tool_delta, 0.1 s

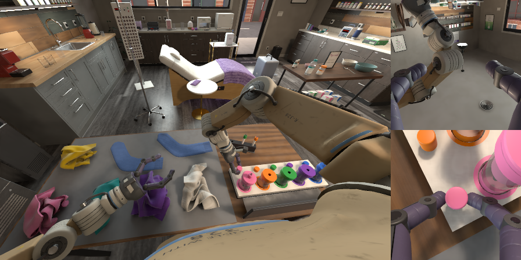R 223 594 321, 53 82 -21, -37 0 -93, 21, tips 0 -18 145, 0 19 146. L -110 428 244, 73 0 68, -68 0 73, 70, tips 0 43 146, 0 -43 146. Base. Head -22 46. Camera 1511, 1 71 70, 100 -1 0

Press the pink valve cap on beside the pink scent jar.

R495500514500500500485t500506498i500492498 L500501499500500500501t500500500i500499500 B500500500
